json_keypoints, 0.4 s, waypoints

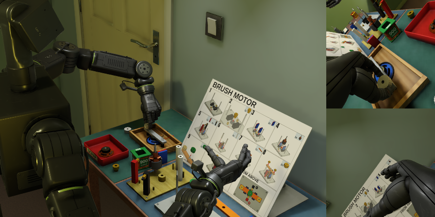R 506 -220 250, 43 89 16, 90 -43 1, 81, tips 13 -10 103, 18 89 104, 3 90 105, -11 90 102, -24 88 86. L 523 309 55, 0 1 -100, 7 100 1, 13, tips 15 -22 104, 13 -57 105, 5 -37 53, -8 -35 47, -19 -34 43. Base. Camera -98 -1059 884, 40 80 -45, 90 -45 0
{"right": {"points": [454.7, -327.0, 229.9, 460.3, -198.4, 249.1, 551.1, -241.9, 249.9], "thumb": [12.5, -10.3, 103.3], "index": [17.8, 89.0, 104.3], "middle": [3.3, 89.6, 105.3], "ring": [-10.6, 89.9, 102.2], "little": [-23.6, 87.9, 85.8]}, "left": {"points": [522.6, 308.7, 174.6, 523.9, 325.8, 54.7, 521.6, 292.9, 54.5], "thumb": [14.6, -21.6, 104.3], "index": [12.9, -57.3, 105.0], "middle": [5.3, -37.2, 53.1], "ring": [-8.3, -34.8, 47.3], "little": [-18.7, -34.3, 42.7]}, "base": [0.0, 0.0, 0.000]}

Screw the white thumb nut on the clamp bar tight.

{"right": {"points": [454.3, -327.2, 230.0, 459.9, -198.6, 249.2, 550.7, -242.1, 250.1]}, "left": {"points": [523.4, 308.2, 175.0, 512.8, 327.3, 55.2, 532.7, 290.9, 54.8], "thumb": [13.5, -15.4, 104.3], "index": [13.0, -61.9, 104.9], "middle": [5.3, -37.2, 58.1], "ring": [-8.2, -34.7, 50.3], "little": [-17.7, -32.3, 44.7]}, "base": [-0.2, -0.2, 0.000]}
